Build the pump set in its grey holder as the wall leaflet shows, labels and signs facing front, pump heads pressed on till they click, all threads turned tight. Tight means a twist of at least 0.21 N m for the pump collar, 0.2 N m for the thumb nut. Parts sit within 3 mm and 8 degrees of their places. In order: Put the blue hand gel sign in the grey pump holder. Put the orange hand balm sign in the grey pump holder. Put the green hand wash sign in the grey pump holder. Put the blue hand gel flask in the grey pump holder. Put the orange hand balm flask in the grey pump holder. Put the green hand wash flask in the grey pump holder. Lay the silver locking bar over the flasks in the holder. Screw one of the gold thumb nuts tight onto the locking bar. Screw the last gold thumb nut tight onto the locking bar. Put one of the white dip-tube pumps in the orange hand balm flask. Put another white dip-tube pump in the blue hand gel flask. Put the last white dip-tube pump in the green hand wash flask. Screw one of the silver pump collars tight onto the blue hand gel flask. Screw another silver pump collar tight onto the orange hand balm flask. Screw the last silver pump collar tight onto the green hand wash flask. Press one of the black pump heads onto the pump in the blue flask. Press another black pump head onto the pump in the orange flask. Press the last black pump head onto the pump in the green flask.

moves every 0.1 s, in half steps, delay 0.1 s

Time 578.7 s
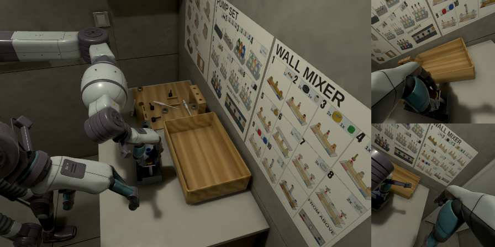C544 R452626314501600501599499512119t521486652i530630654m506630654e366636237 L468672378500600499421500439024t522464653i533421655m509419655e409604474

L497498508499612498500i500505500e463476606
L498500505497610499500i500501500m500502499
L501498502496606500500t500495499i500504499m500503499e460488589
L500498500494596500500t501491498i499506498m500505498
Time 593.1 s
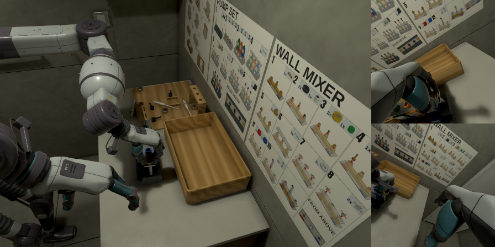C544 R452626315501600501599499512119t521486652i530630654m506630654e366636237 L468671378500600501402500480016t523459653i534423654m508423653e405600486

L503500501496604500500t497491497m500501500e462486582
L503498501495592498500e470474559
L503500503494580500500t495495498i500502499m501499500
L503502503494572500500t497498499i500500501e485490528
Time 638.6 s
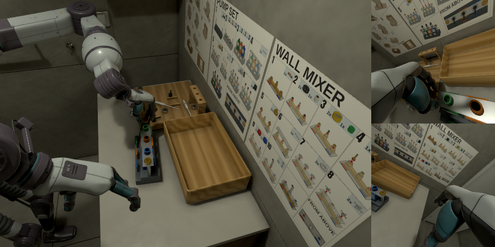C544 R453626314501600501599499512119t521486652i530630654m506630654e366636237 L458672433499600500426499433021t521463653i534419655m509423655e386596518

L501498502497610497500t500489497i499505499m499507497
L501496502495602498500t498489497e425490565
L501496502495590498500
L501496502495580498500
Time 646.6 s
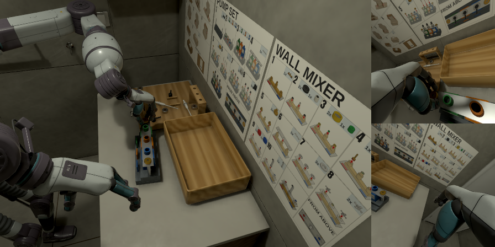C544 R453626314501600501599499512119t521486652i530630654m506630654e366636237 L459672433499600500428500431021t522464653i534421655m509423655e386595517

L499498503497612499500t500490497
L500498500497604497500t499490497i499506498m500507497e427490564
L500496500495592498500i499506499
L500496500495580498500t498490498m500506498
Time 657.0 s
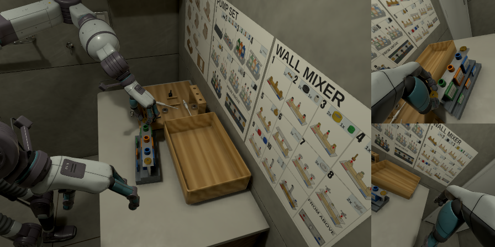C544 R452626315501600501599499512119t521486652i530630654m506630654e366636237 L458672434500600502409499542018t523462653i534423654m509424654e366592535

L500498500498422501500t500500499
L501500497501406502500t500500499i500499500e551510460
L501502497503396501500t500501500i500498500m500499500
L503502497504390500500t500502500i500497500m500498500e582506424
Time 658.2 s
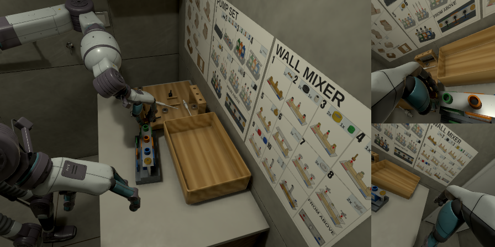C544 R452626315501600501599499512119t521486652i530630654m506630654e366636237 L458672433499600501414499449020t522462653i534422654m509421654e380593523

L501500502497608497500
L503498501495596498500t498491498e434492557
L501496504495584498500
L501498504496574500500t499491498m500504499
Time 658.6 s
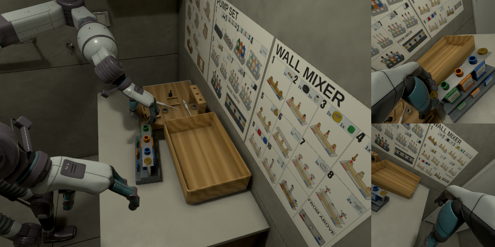C544 R452626315501600501599499512119t521486652i530630654m506630654e366636237 L458672433500600502402499519018t523462653i533424654m509423654e368591534

L503498503496530500500t500496499i500501500m500502500
L503500501496472501500t500501500i500500499m500500499
L503500501498432501500i500499500m500499500
L502502499500412500500t500501500
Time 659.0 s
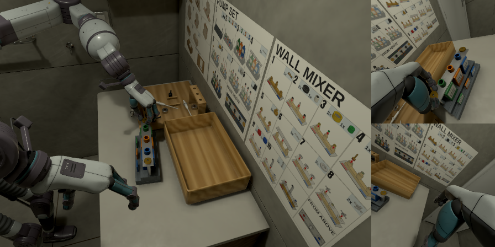C544 R452626315501600501599499512119t521486652i530630654m506630654e366636237 L458672434499600500404499527020t522463653i534422654m509422654e368593534

L501502497503400501500i500499500m500498500
L501502497503392501500t501501500i500498500m500497500e577508430
L501502497505388502500t499500500i500499500m501500500
L501502497505384502500m500504500e586512407
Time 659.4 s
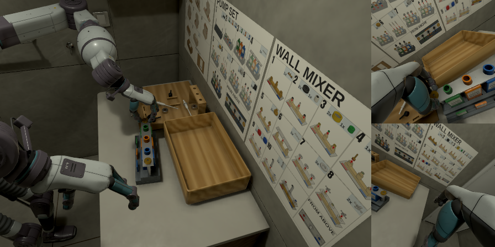C544 R452626315501600501599499512119t521486652i530630654m506630654e366636237 L458672434500600498409499458024t522464653i534421654m509420654e381596523

L500502496505384502500i500499500e584502399
L500500496505412502500m500505500e562482419
L500498496505456502500t500498500i500501500m501500500
L499498498t501494499i500503500m500502499
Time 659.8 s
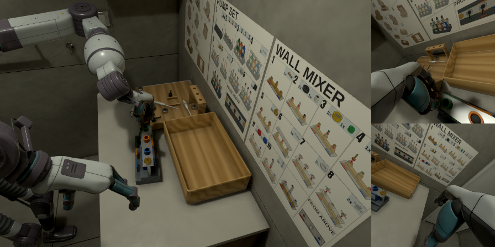C544 R452626315501600501599499512119t521486652i530630654m506630654e366636237 L459672433501600499457499410023t521464653i534420654m509422655e392595509

Lt501489497i499505499m499505497
hold
Lt500495499i500501500m500504499
L500500500501510502500t500494499i500502500m500504499
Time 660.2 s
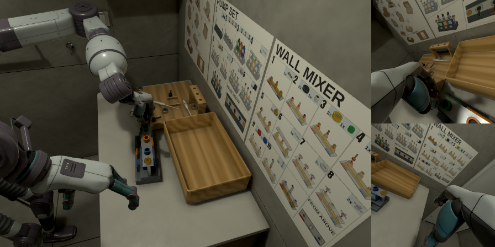C544 R452626315501600501599499512119t521486652i530630654m506630654e366636237 L458672433500600500458500409019t522461653i533422654m509422654e393595508

L498500501500550500500e474484536
L499500503497590499500i500502499
L497498503497612499500t499494498e426478588
L497500503497614499500t499493498i500502499
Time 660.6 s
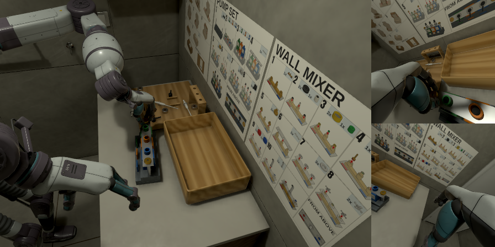C544 R452626314501600501599499512119t521486652i530630654m506630654e366636237 L458672433499600501425500434019t522462653i534423654m509422655e384592519

L498498501497612497500t499491497i499503499m500505498e415488584
L498500501495606498500i499504499
L501496502495594498500e434490557
L501498502495582498500e454476536
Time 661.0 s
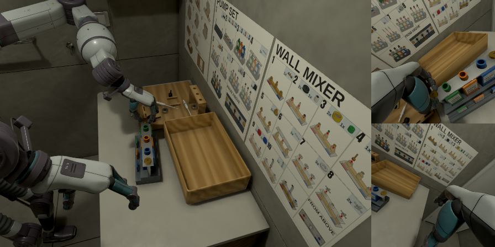C544 R452626315501600501599499512119t521486652i530630654m506630654e366636237 L458672434499600502400499505018t522461652i533422654m509422654e370590532

L500496500496572500500
L502496499496528500500t499496499i500501499m500502499e484510513
L500500500496470501500t501500500i500499500m500500499e500546504
L500500500498430501500t501500500m500499500
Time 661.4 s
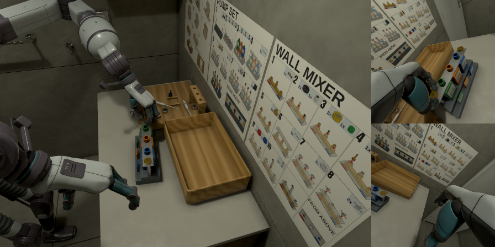C544 R452626315501600501599499512119t521486652i530630654m506630654e366636237 L458672434500600502409499541019t522461653i533423654m509423654e367588534

L499500498500410500500t500501500i500499500m500499500
L500500496503398501500t500501500i500499500e563510447
L501500497503390501500t500502500i500498500m500498500
L501500497504386500500t499501501m501500500e585508416
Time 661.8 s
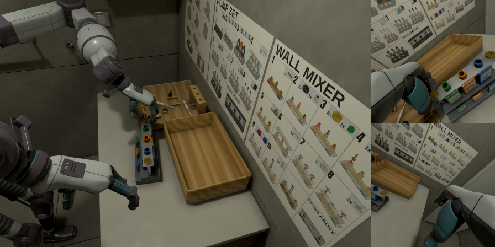C544 R452626315501600501599499512119t521486652i530630654m506630654e366636237 L458672434499600499401499484022t522462653i534420654m509420655e373594529

L501502497505384502500t499497501
L503500497505386502500e583500402
L501500497505448502500t500494500i500499500e543472446
L500498500504536500500t501497499m499501499
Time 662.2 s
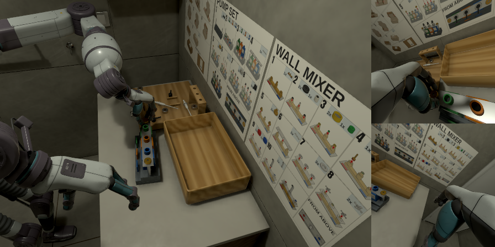C544 R452626315501600501599499512119t521486652i530630654m506630654e366636237 L458672433500600498449498414022t520462654i534419654m510420655e391595511

L497498503502596499500t501494498i500502500m499504499
L496498506499614498500t501490497i499504499m499507498
L498498505499614496500t500489497i499505499m500507498e418496585
L501498504497608497500
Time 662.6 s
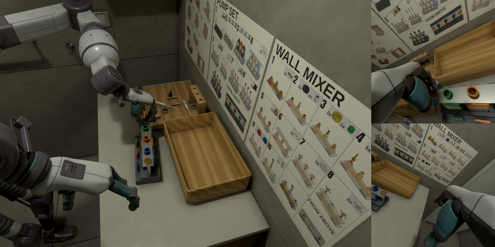C544 R452626315501600501599499512119t521486652i530630654m506630654e366636237 L458672433499600501407499462019t523459653i533420654m509421654e378592526

L503496501495600498500t498490497e430492561
L503496501495588498500
L501496502495578498500t498489497
L503496501496546500500t499494499i500501500m500503499
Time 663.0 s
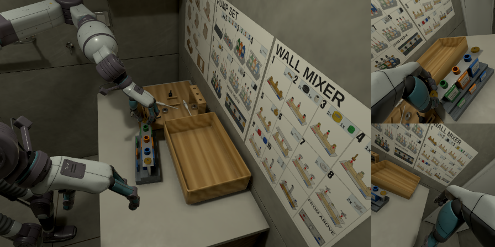C544 R452626315501600501599499512119t521486652i530630654m506630654e366636237 L458672434499600502403499522018t522460653i533421654m509422654e368591533

L502496499496488500500t501500500i500501500m500501500e495536504
L502498499498440501500t501501500i500499500m500499500
L502502499500412500500
L501500497503400501500t500501500i500498500m500499500
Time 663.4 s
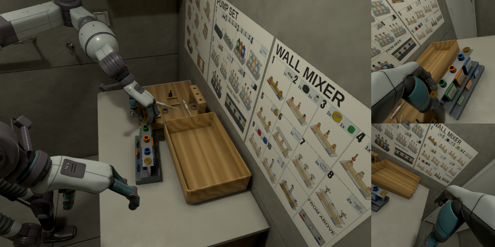C544 R452626315501600501599499512119t521486652i530630654m506630654e366636237 L458672434499600500401499516021t522462654i533420654m509420655e369597533

L500502496503392501500e575514435
L503500497503388501500t500502500i500497500m500497500
L503500497504384500500t499496500i500502501m500504500e586516409
L501500497505382502500t499499500i500503501m500506500e585510401
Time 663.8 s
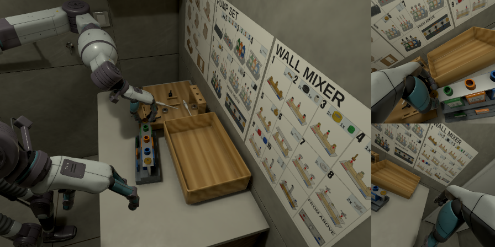C544 R452626315501600501599499512119t521486652i530630654m506630654e366636237 L458672434500600498417499444025t522463654i533417654m509419655e384601520

L500498496505424502500i500504500e558482429
L501500497504510500500i500506499m500501499
L500500500502582499500t501495499i500502500m500503499
L495500504500612500500t501491498i500503499m500506498
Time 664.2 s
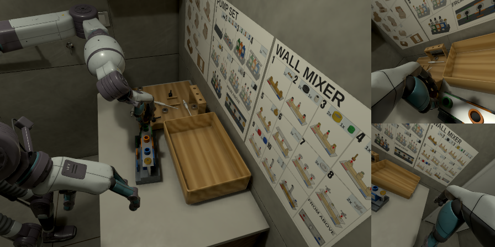C544 R453626314501600501599499512119t521486652i530630654m506630654e366636237 L458672433499600500434499424020t521463654i534422655m509422655e386598517

L497498503499614498500t501487497i499504499m500507498e418490585
L499498503497610497500t500486496i499506498m500508497
L500498500495602498500i499507498e426488567
L500498500495590498500
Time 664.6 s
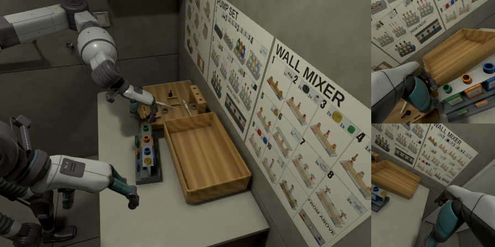C544 R452626315501600501599499512119t521486652i530630654m506630654e366636237 L458672434499600502400499494017t522460653i534422655m509423655e371596532

L502496499495580498500
L502496499496562500500t500491498i499504499m500505498
L499496498496508500500t500497500i500501500m500501500
L499498498498454501500t501500500i500499500m500499500
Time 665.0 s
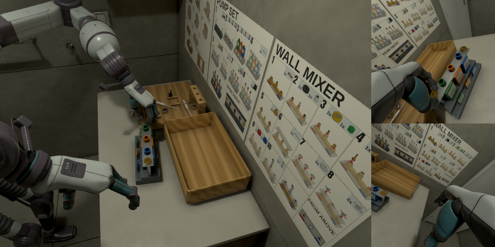C544 R452626315501600501599499512119t521486652i530630654m506630654e366636237 L458672434500600502409499542018t521461654i534422655m509423655e366595536

L499498496500422500500
L501500497501406502500t501501499i500499499m500500499
L501502497503396501500i500499500m500500499e567512443
L502502499503390501500t500504500i500496500m500498499
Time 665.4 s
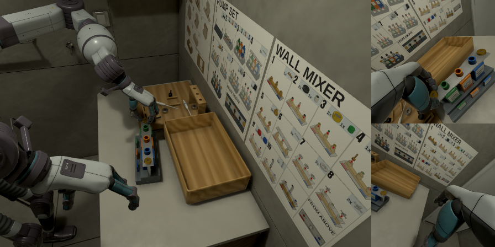C544 R452626315501600501599499512119t521486652i530630654m506630654e366636237 L458672434499600499401499488021t521462653i534421654m509420655e374598529

L501500497504386500500t501500500i499499500m500502499e585510412
L501502497505382502500t500495499i499502500m500504499
L500498496507398501500t501489498i499506499m500506498e576492409
L501500497507474501500t501487497i499506499m500506498e530468467
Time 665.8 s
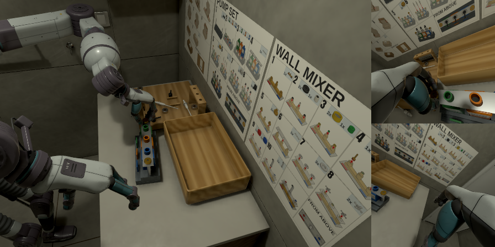C544 R452626315501600501599499512119t521486652i530630654m506630654e366636237 L458672433500600497439498420021t521462653i533420655m509422654e389601513

L500498500504558500500
L498498505500604500500m500507498
L498498505499614496500
L499498503497612497500e416494581
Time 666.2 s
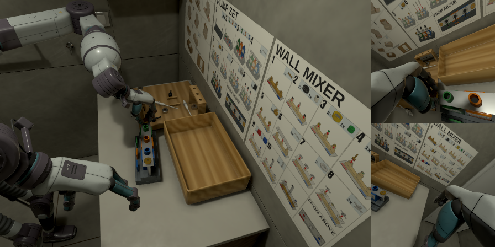C544 R452626314501600501599499512119t521486652i530630654m506630654e366636237 L458672433498600500419499441018t521460653i533421655m509422654e384596519

L500498500497608497500
L503498501495596498500e434490555
L501498502495584498500
L502496499496574500500t500491498
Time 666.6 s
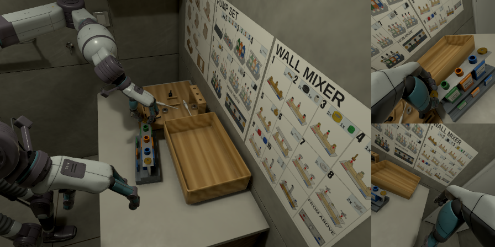C544 R452626315501600501599499512119t521486652i530630654m506630654e366636237 L458672434499600502401499512018t522460653i533421655m509422655e369595533

L502498499496530500500t500496499i500502499m500502499
L502498499497470499500t501500500i500499500m500500499
L499500498500432500500t500500499m500499500
L499500496500412500500m500499500
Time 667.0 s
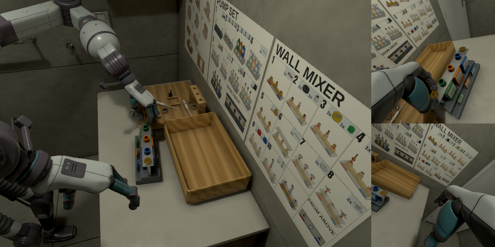C544 R452626315501600501599499512119t521486652i530630654m506630654e366636237 L458672434500600501404499527020t521461653i533420654m509421655e367596534

L499502498501400502500t501500500i500498500m500499500
L502502499503390501500t501502500i500497500m500499500e576512433
L501502497504386500500t500502501i500499500m500501500
L503500497507384501500t499498500i500504500e589514406
